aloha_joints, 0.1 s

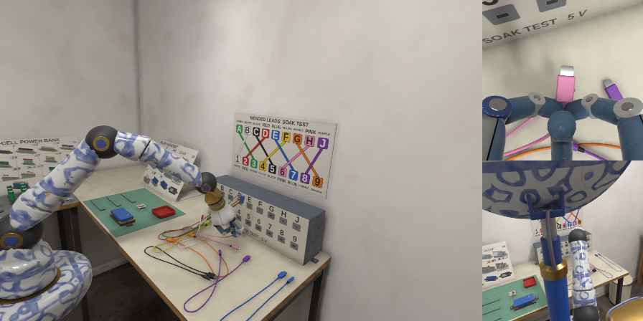R joints 22 36 -8 85 17 32 97, 635 -278 58, 44 -14 -88, -68 -70 -22, 10, tips 0 -9 132, 6 7 132, 18 -11 95. Torso joints 425. Base. Camera 25 -870 561, 70 67 -24, 70 -71 6
[0.388, 0.631, -0.136, 1.486, 0.294, 0.565, 1.697, 0.07, 0.000, -0.009, 0.132, 0.006, 0.007, 0.132, 0.018, -0.011, 0.095, 0.425, 0.000, 0.000, 0.000]

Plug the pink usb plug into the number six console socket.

[0.627, 0.686, 0.104, 1.442, 0.393, 0.540, 1.302, 0.00, 0.000, -0.006, 0.130, 0.005, 0.003, 0.131, 0.017, -0.011, 0.095, 0.425, 0.000, 0.000, 0.000]
